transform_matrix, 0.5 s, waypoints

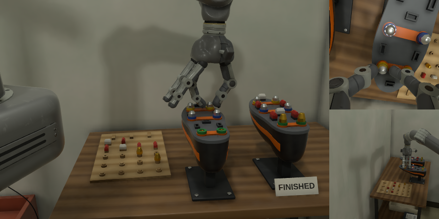R 677 -125 180, -4 5 -100, -61 79 6, 20, tips 0 -24 176, 30 111 168, 0 19 178, -30 111 168. Base. Camera -159 -379 427, 86 40 -30, 41 -91 -3
matrix: -0.790 -0.612 -0.039 0.677 -0.613 0.789 0.051 -0.125 -0.001 0.064 -0.998 0.180; gripper: 0.020; thumb: 0.000 -0.024 0.176; index: 0.030 0.111 0.168; middle: 0.000 0.019 0.178; ring: -0.030 0.111 0.168
base: 0.000 0.000 0.000

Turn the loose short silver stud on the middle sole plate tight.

matrix: -0.355 -0.933 -0.060 0.677 -0.935 0.354 0.023 -0.125 -0.001 0.064 -0.998 0.183; thumb: 0.000 -0.023 0.176; index: 0.030 0.116 0.164; middle: 0.000 0.020 0.178; ring: -0.030 0.117 0.164
